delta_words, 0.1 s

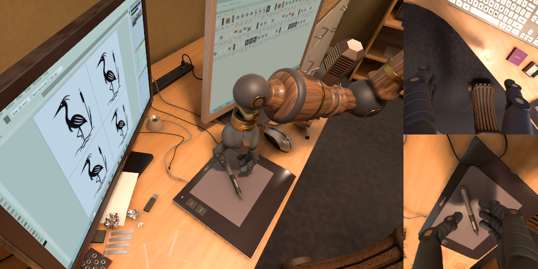R 123 523 418, 0 100 0, 100 0 7, 31, tips 0 -25 145, 23 23 147, 0 23 147, -23 23 147. L -58 394 -186, 0 100 0, -18 0 98, 126, tips 0 76 145, 23 -74 147, 0 -74 147, -23 -74 147. Camera 582, 5 71 70, 100 -7 0

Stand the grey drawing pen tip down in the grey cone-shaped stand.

R away 1 tipaway 0 open 1t500499500i500500500m500500500r500500500 L left 1 tipaway 0
